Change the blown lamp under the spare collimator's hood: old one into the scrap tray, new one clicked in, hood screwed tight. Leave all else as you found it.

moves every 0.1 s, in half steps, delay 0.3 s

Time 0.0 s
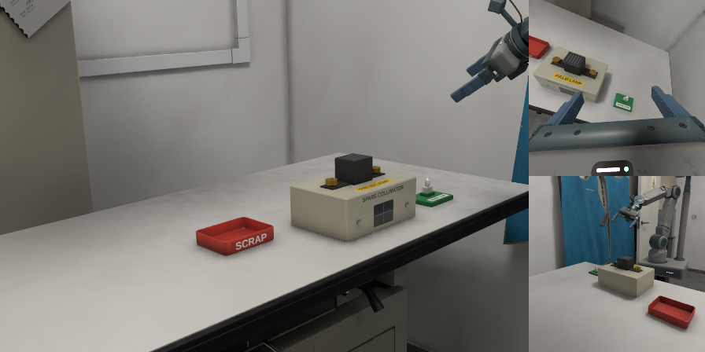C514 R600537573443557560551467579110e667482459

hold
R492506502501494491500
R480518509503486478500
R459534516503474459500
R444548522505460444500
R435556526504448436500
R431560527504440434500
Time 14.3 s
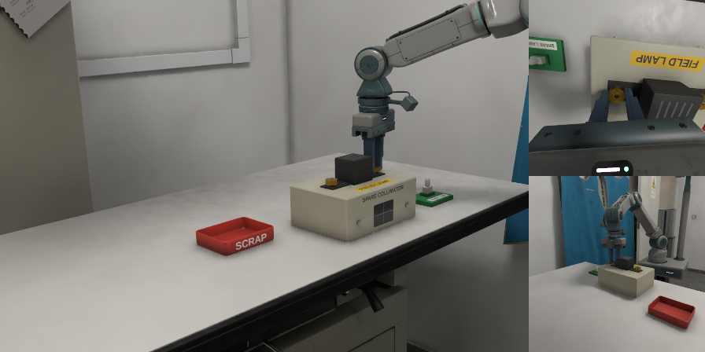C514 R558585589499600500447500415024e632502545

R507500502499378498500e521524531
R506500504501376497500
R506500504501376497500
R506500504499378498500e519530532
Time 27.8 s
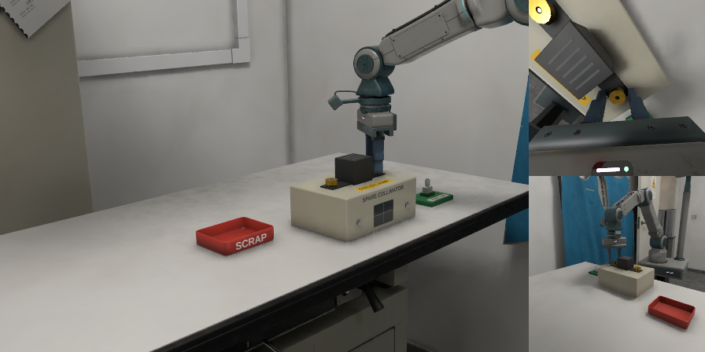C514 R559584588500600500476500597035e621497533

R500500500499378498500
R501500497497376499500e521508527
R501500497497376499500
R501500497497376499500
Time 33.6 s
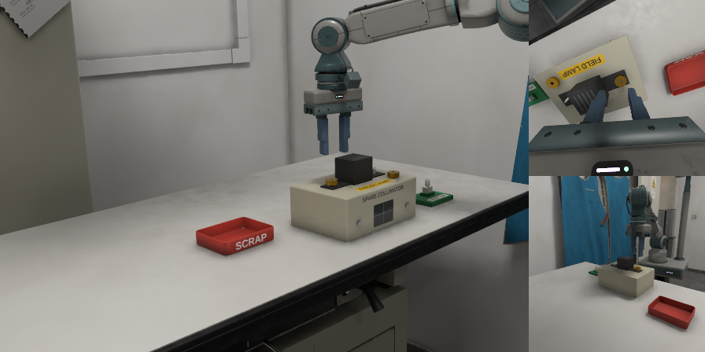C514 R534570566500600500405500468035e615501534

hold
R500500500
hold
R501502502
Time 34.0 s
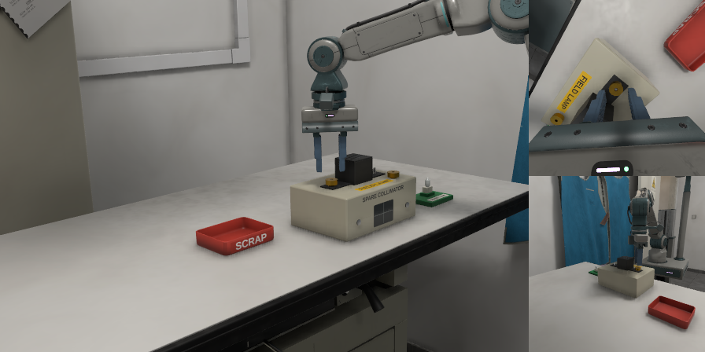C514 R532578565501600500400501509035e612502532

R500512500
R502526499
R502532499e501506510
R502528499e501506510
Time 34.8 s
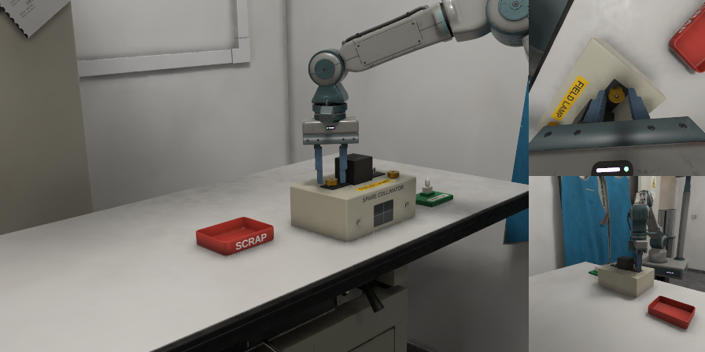C514 R532585565500600500400500509035e612503534

R500500500500492500480
R500500500500450500500
R501500502500404500500
R499500503499382498500
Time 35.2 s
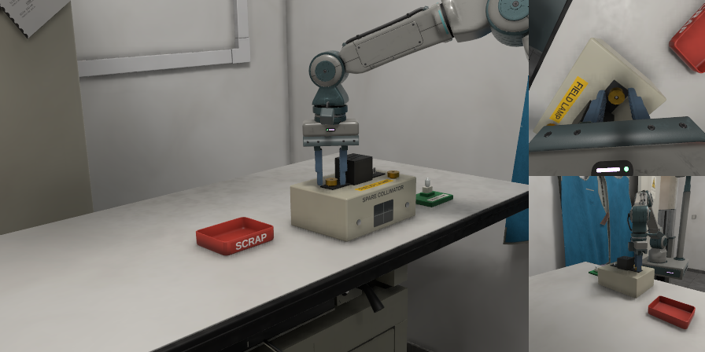C514 R532585565500600500400500508035e612503534

R498500501499376498500e512518532
R498500501500376500500
R498500501500376500500
R498500501499376498500
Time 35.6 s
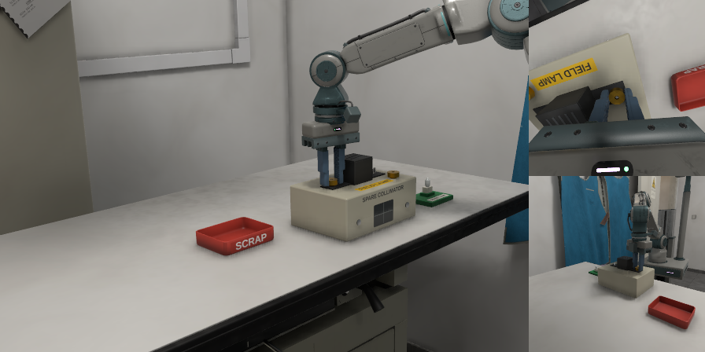C514 R533585565500600500417500445024e613504537

R498500501499376498500e511524534
R498500501500376500500
R498500501498376501500
R498498501497376499500
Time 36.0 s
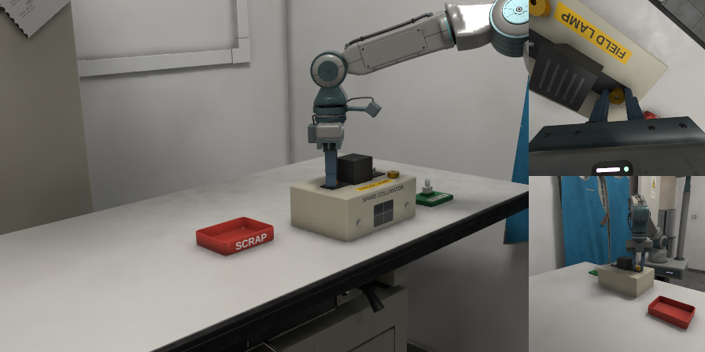C514 R533585565501600500491500400024e616508543

R498498501499376498500e508528531
R498498501500376500500
R498498501498378501500
R498498501498378501500
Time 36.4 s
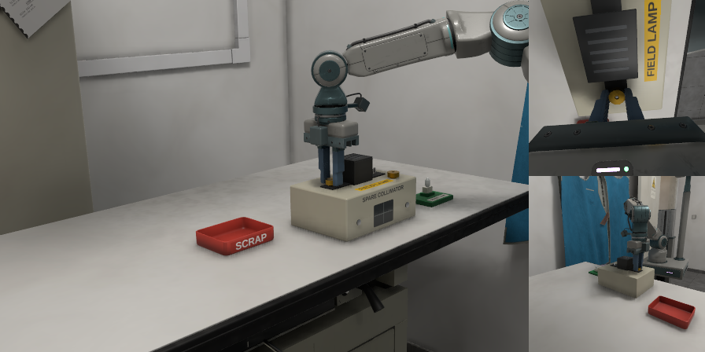C514 R533585565501600500572500431024e618512549

R498498501500392500500e504528524
R498498501500474500500
R498498501500566500511
R498498501500614500500
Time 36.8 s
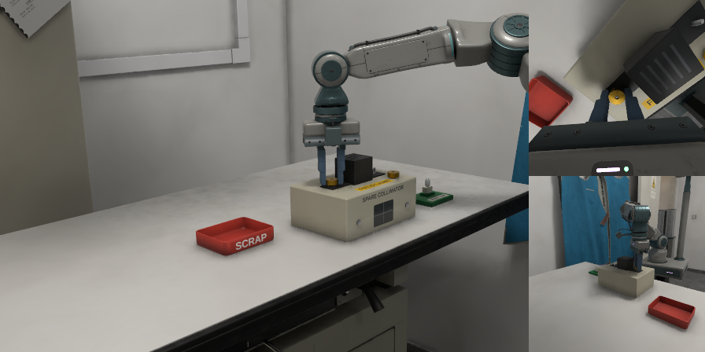C514 R533585565500600500599500512024e620518555

R500500500500624500500e494474475
R502500499501626502500
R502500499500624500500
R499500498500624500500e489478474
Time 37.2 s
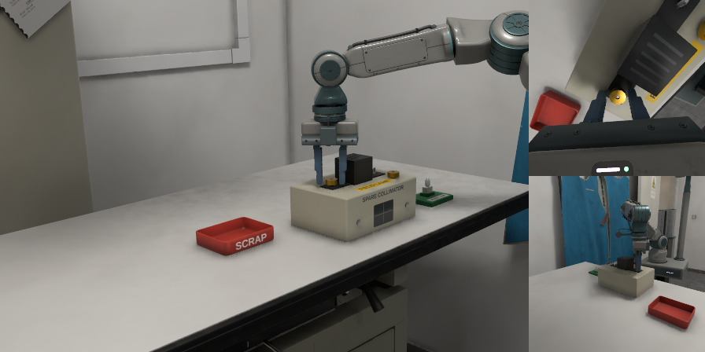C514 R532585565500600500595500468035e619517553

R498500501500624500500
R500500500500622500500
R500498500501622502500e491482471
R500500500503622501500
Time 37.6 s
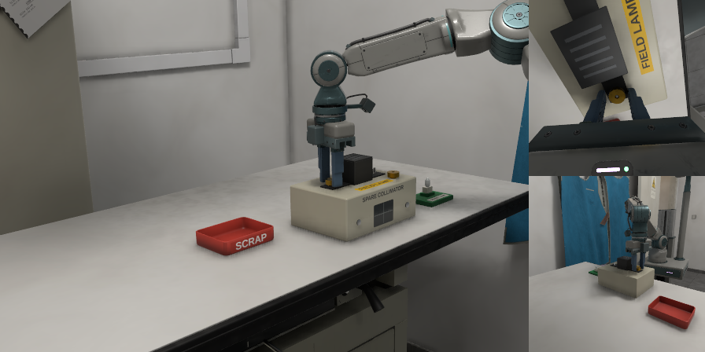C514 R532585565500600500534500406035e617511548

R503500501500624500500
R500500500500624500500
R500500500500624500500e490486476
R500500500501622502500
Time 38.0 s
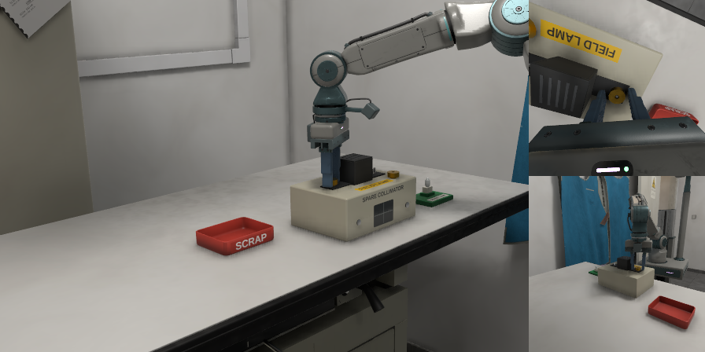C514 R532585565500600500448500415035e615507542

R500500500501622502500
R500498500500624500500
R500500500500624500500e488494477
R501500502500622500500
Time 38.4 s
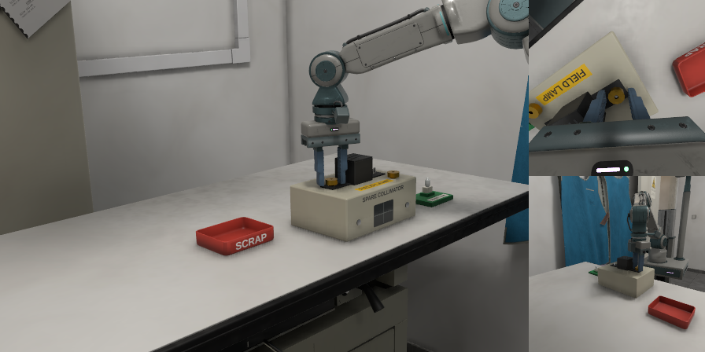C514 R532585566500600500401500487035e613504536

R503500501502622499500
R499500498502624499500
R499500498501608502480
R501500502501524502500e502498499
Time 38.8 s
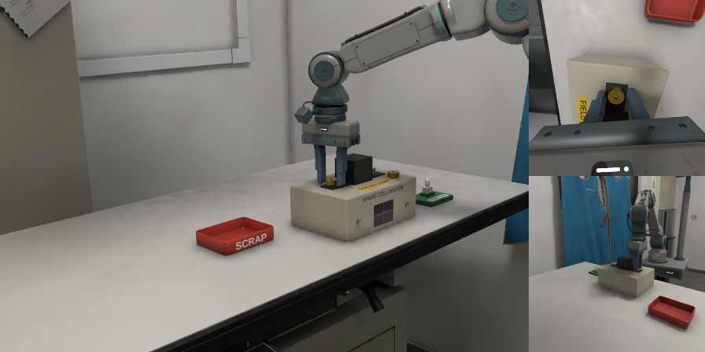C514 R532585566500600500428500569035e610502531

R501498502500432500500
R501498502500386500500
R501498502500376500500
R501498502499374498500e514510531
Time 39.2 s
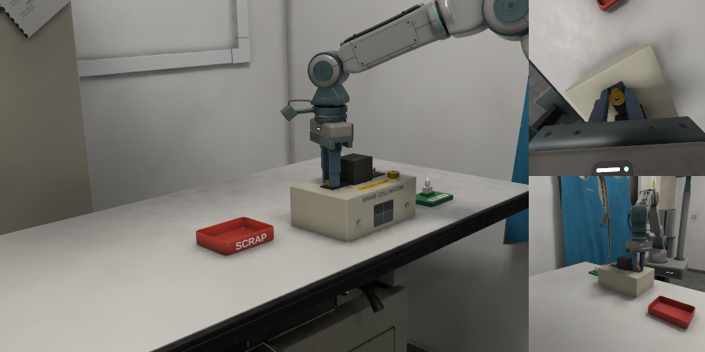C514 R532585565500600500463500593025e608501526

R501498502499376498500
R499498503499376498500
R499498503500374500500
R499498503500374500500e512514532
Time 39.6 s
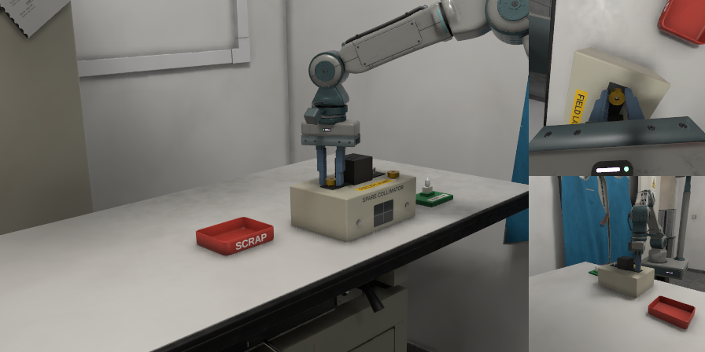C514 R532585565500600500405500531025e611503531

R499498503499376498500
R499498503499376498500
R497498503500374500500
R497498503500374500500e513520534
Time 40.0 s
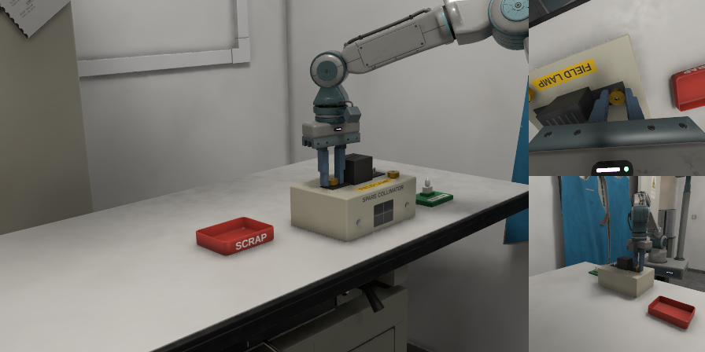C514 R533585565500600500416500445025e613505537

R496498501500376500500
R496498501500376500500
R496498501500374500500
R496498501498374501500e511528532
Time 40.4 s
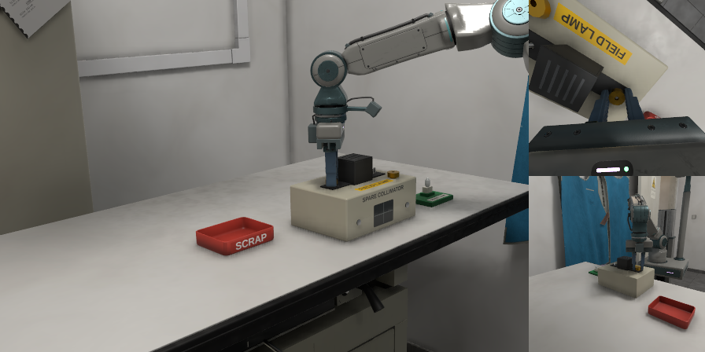C514 R533585565501600500491500400025e616508543

R497498499498376501500
R497498499498376501500
R497498499500374500500e506530530
R497498499499376498500
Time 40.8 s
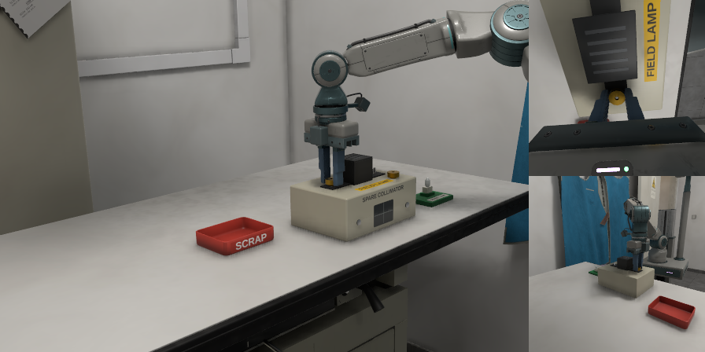C514 R533585566500600500572500430025e618512549

R497496499499384498500
R499496498500426500500
R499498498500470500500
hold
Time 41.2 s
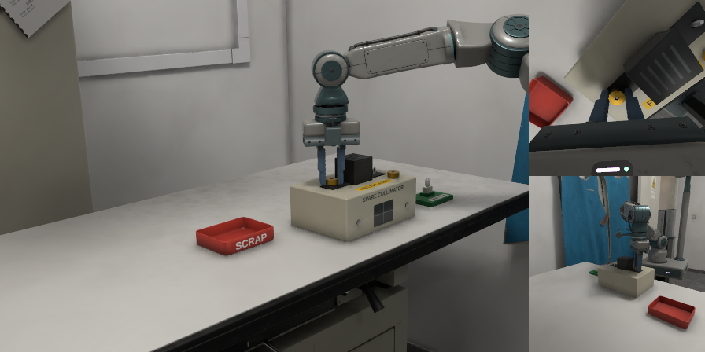C514 R533585566500600500599500512025e620518555

hold
R499498498500550500510e498492494
R499498498500600500500
R499498498501622502500
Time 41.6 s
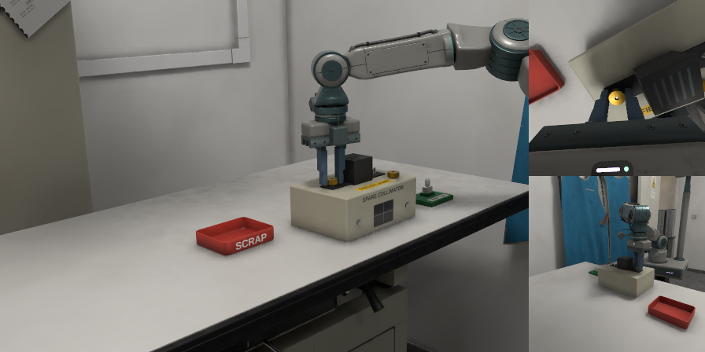C514 R533585566500600500594500534025e620520557

R501500502501624502500
R501500502500624500500e494480477
R500500500498622501500
R502500499500622500500
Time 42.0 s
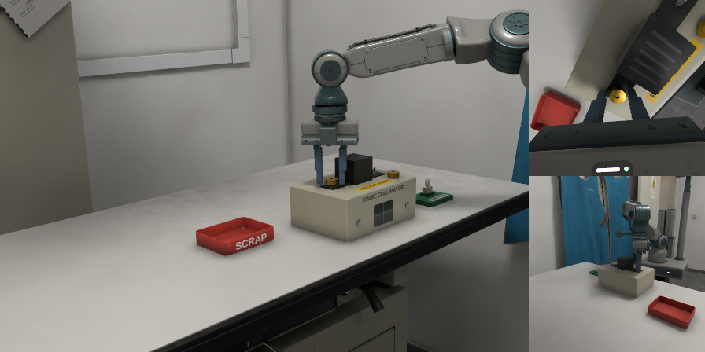C514 R532585565500600501595500468035e619516553

R502498499500624500500
R500500500501624502500e491480473
R501502502501624502500
R502500499500622500500
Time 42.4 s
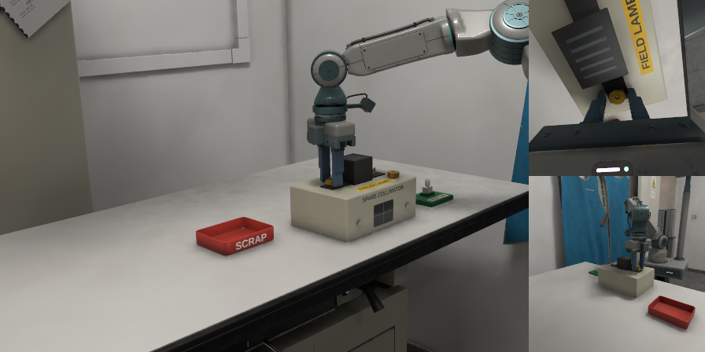C514 R533585565500600500534500406035e617511548

R500498500500622500500
R500500500500624500500e489486474
R500500500500624500500
R500500500500622500500
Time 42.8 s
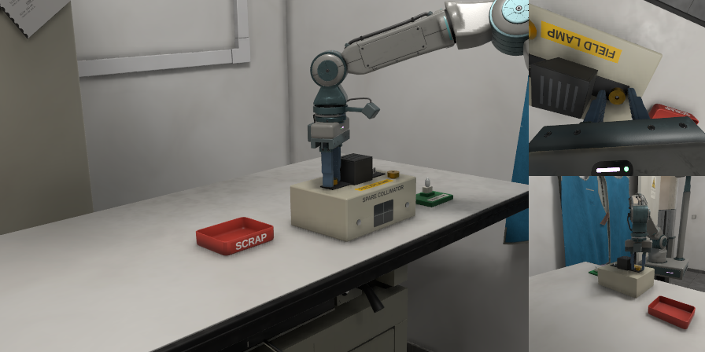C514 R533585565500600500448500415035e615507542

R500500500503622501500
R503500501503624501500e490490476
R502500499500624500500
R501500502500622500500
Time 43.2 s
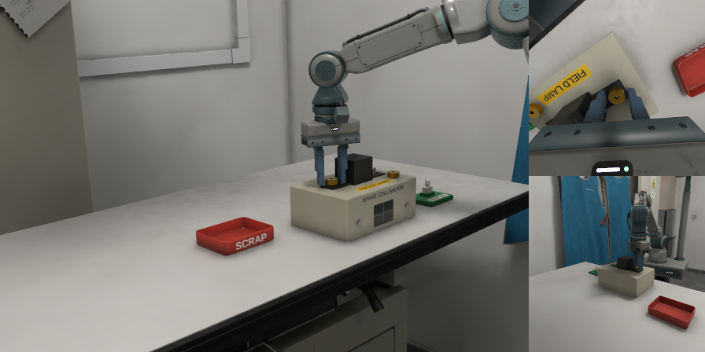C514 R532585565500600500401500487035e612504536

R498500501501622502500
R500500500501624502500
R502500499500608500480e490494482
R500498500500524500500
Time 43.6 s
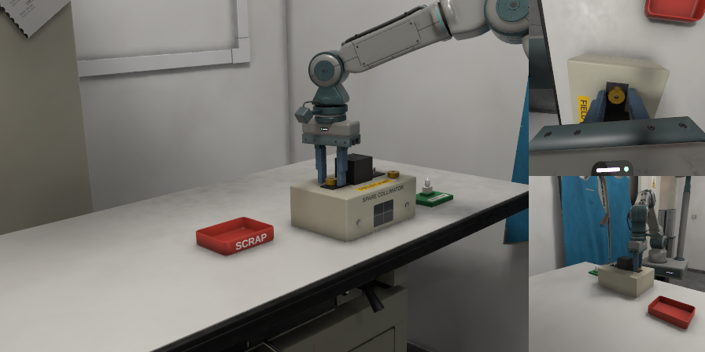C514 R532585565500600500428500569035e610502530

R501500502500432500500
R501500502500386500500
R501500502500376500500
R500500500500376500500e516510529
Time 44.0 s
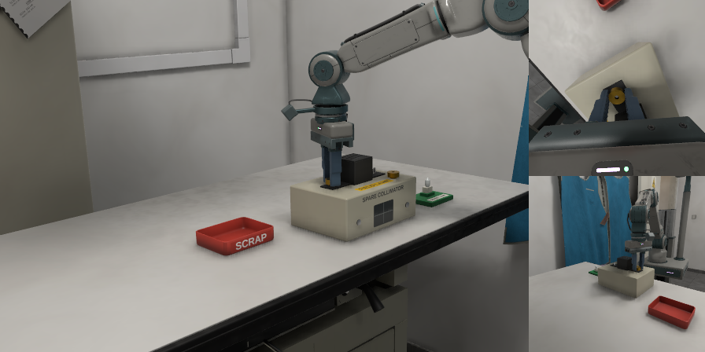C514 R532585565500600500463500593025e608501527

R500500500500376500500
R500500500500376500500
R500500500499376498500
R500500500499376498500e512514532
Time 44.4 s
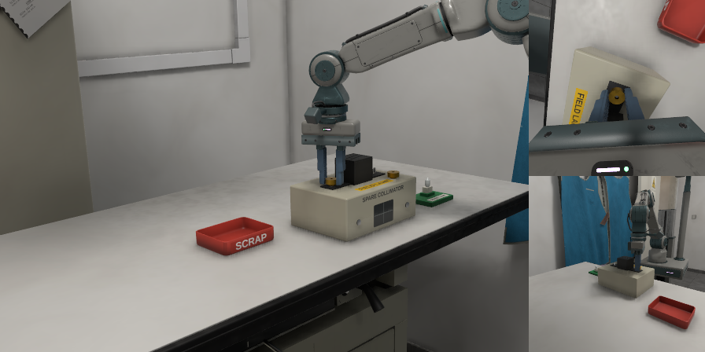C514 R532585565500600500405500531025e611502532

R502500499499376498500
R502500499499378498500
R503500501499378498500
R503500501499376498500e511520532
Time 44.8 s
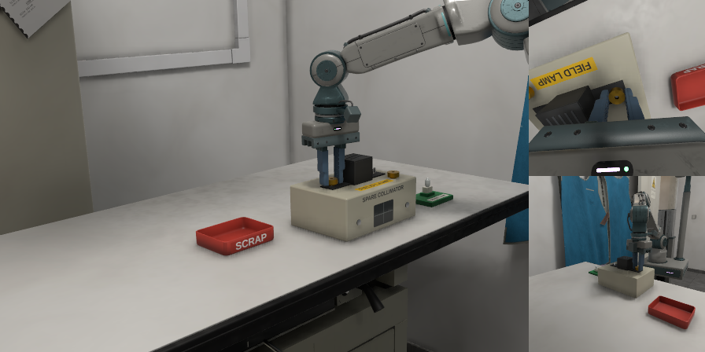C514 R532585565500600500417500444025e614505537

R503500501499376498500
R503498501499378498500
R503498501501378497500e510524530
R503498501501376497500
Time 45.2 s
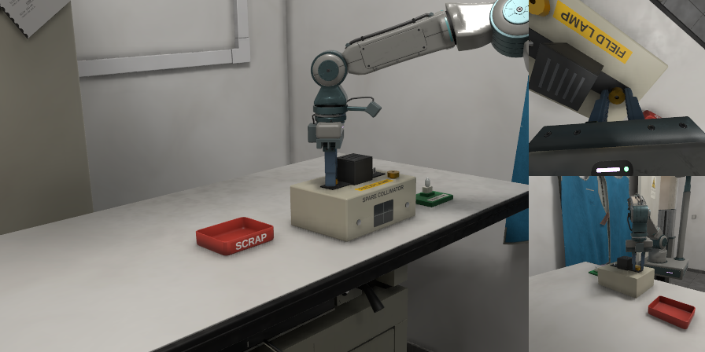C514 R532585565500600500491500400025e616508543

R503498501499376498500
R501498502499378498500
R501498502499378498500e507528527
R501498502500376500500
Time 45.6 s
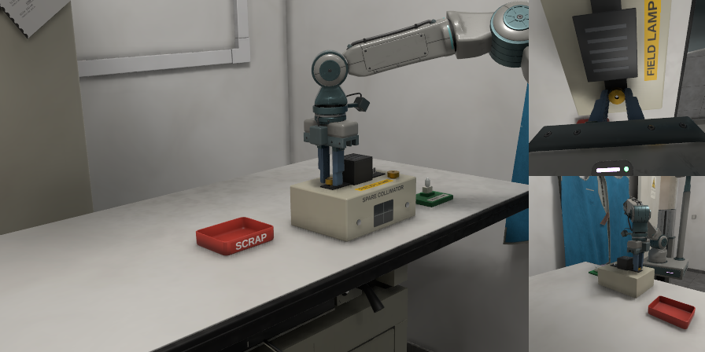C514 R533585565500600500572500431025e618513550

R501498502500392500500
R501498502500476500500e500508506
R501498502500568500510
R501498502500614500500
